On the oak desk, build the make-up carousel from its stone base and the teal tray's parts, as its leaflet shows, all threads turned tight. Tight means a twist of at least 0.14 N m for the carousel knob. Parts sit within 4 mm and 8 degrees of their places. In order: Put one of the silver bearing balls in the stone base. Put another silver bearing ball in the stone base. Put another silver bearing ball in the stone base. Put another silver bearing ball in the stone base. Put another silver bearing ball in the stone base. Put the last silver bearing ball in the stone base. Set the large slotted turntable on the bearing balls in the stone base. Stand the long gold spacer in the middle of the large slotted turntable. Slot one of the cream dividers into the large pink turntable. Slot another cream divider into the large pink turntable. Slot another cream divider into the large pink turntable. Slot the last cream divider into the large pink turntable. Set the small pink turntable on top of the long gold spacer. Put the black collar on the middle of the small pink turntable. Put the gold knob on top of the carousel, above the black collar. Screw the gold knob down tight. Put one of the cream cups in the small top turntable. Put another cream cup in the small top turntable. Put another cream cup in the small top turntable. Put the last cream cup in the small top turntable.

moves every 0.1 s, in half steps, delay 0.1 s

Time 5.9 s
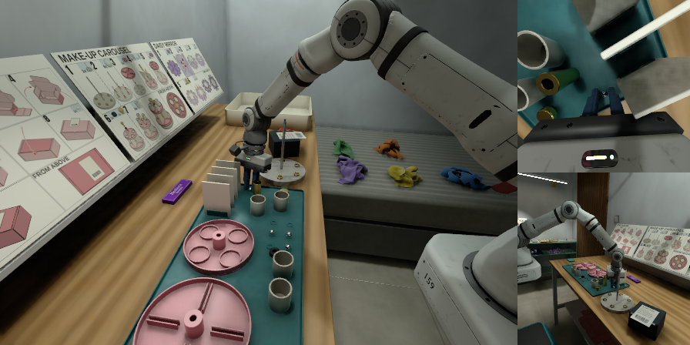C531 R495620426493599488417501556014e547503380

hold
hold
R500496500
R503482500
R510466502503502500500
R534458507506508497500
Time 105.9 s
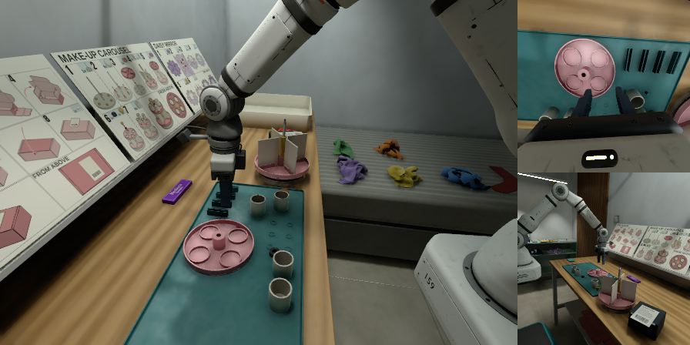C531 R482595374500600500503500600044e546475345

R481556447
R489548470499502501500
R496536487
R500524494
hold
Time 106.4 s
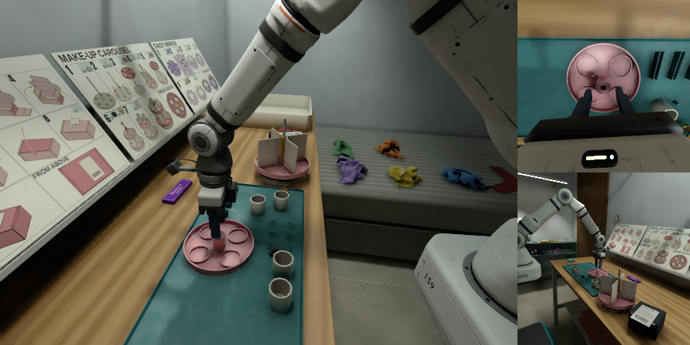C531 R479607364500600499507501600044e538481341

hold
hold
hold
R499516501
R499530501
R500536500
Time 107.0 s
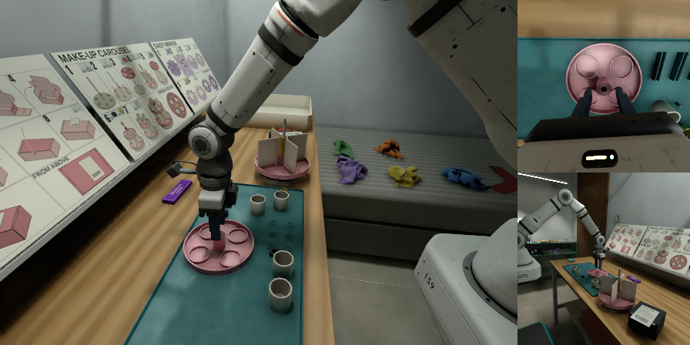C531 R479609364500600499507501600044e537482341

R500528500
R501522499
R500514500
R500506500
hold
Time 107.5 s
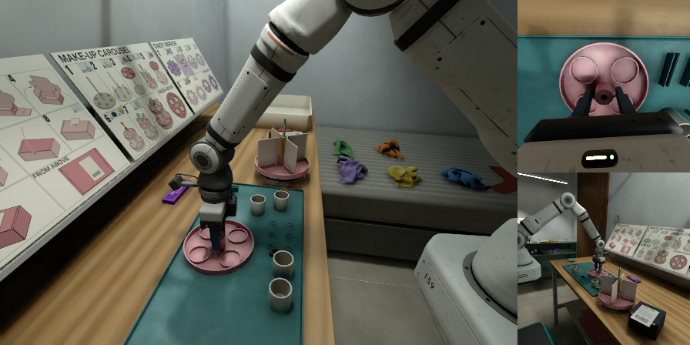C531 R479616364500600499507501600044e534486343

R500500500500502500460
R500500500500502500460
R500500500500500500460
R500500500500498500460
hold
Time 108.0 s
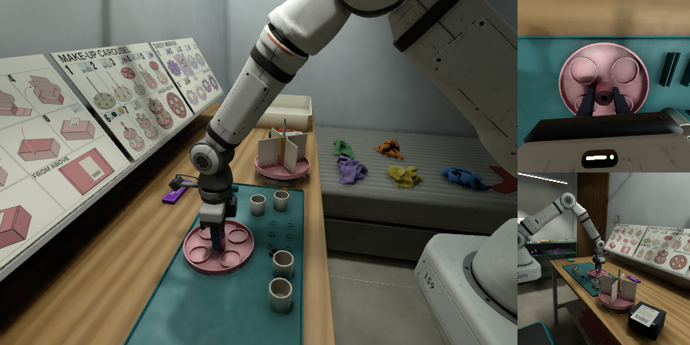C531 R479616364500600499507501600032e534486343

R500500500500500500500
R500496500
R501476501
R503450503500502500500
R509422516500510500500
R516406529500518500500
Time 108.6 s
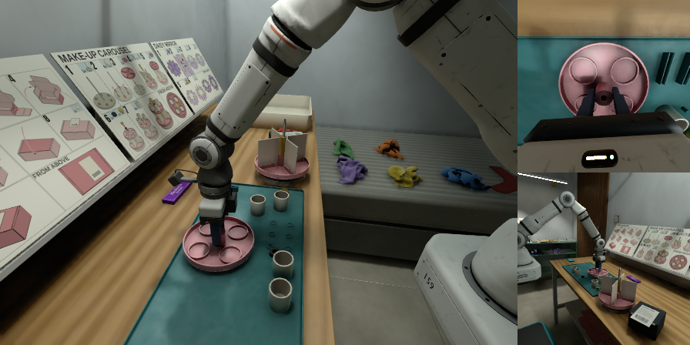C531 R479611364500600499508501600031e536484342

R523406549500524500500
R530414562500528500500
R536422573500530500500
R539430578500530500500
R541438584501528499500
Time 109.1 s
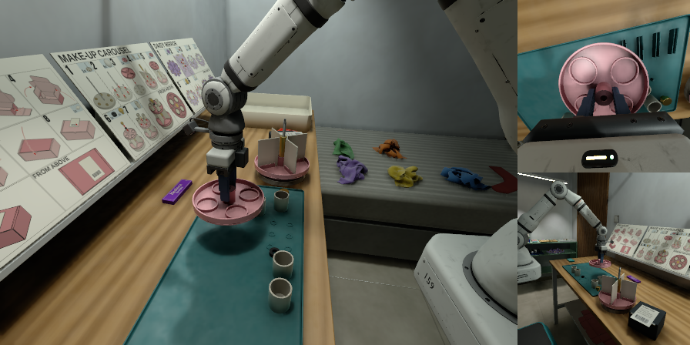C531 R485588378500600499530501596031e550472344

R541444587501528499500
R543446588500528500500
R545450591500528500500
R545454594500530500500
R545458594501530499500
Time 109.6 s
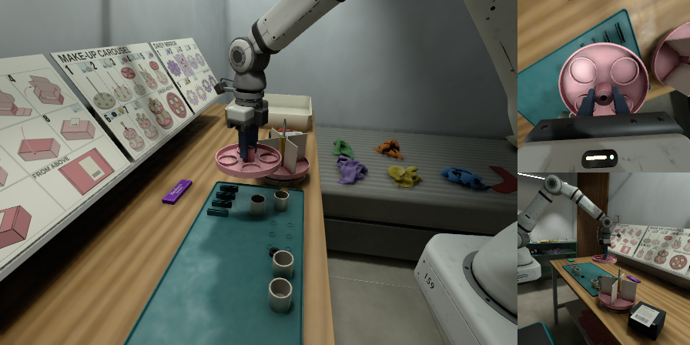C531 R496573401500600499554501584031e559469351

R545462594501528499500
R546464596500528500500
R546466596500530500500
R548468597500530500500
R548472597501528499500
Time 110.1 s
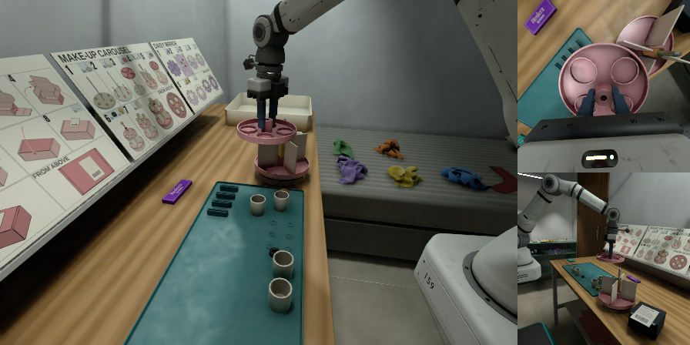C531 R508563426500600499574501567031e565472362

R546478596501526499500
R543486588500524500500
R540492580500518500500
R532502565501510501500
R524512551
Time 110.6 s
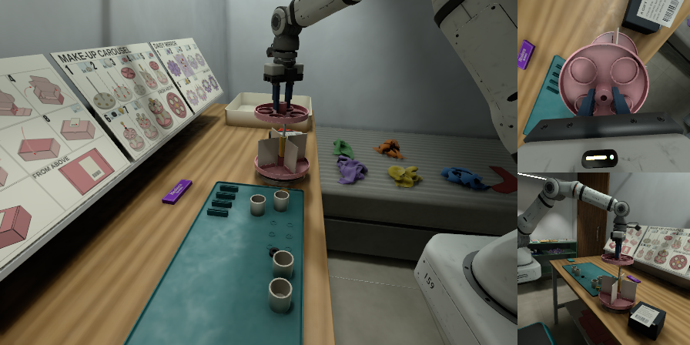C531 R519558449500600499587501549031e568480375

R514518530
R506520513
R501512501501500499500
hold
hold
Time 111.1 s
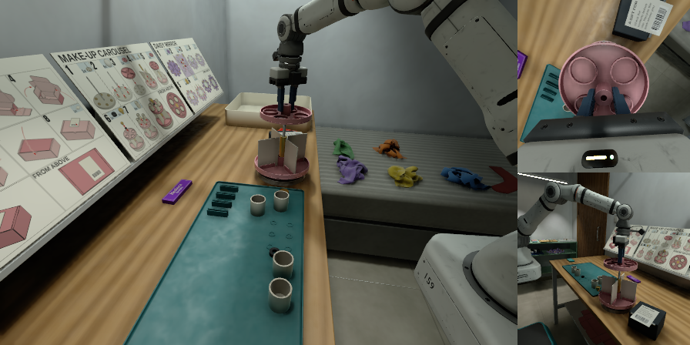C531 R523563458500600500588501547031e569484380

R500498500
hold
R500504500
R500508500499502501500
R500510500
R500510500
R500510500
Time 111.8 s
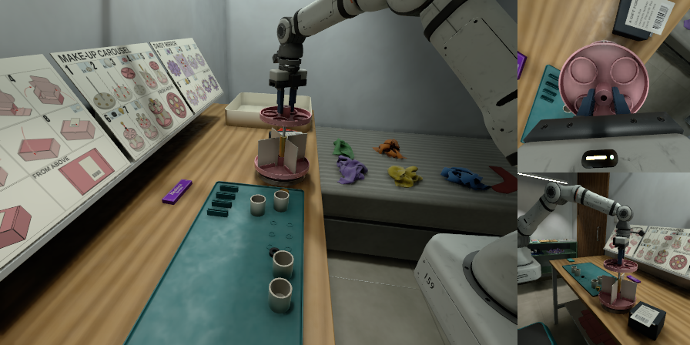C531 R523564458499600499589501546031e568485381

R500510500
R500508500
R500508500
R500508500
R500508500
